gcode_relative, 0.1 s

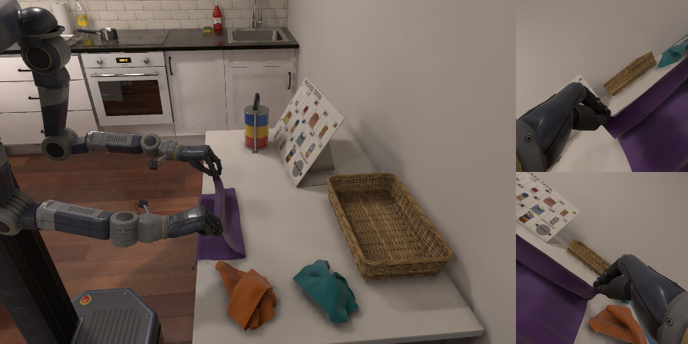R 550 -152 937, 64 15 -75, 73 17 66, 0, tips 15 42 126, 24 48 125, 6 49 127, -10 43 56, -22 42 51. L 546 129 936, 64 -15 -75, -73 17 -66, 0, tips 15 -40 125, 24 -48 125, 4 -49 126, -10 -43 56, -22 -41 51. Base. Camera 604 -872 1604, 7 83 -55, 100 -8 0

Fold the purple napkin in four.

T1 G91 G1 X-5.7 Y-1.2 Z-1.1 A0.2 B-1.1 C0.0 S0.0
T2 G91 G1 X-4.9 Y-0.8 Z-1.5 A-0.3 B-0.9 C-0.1 S0.0
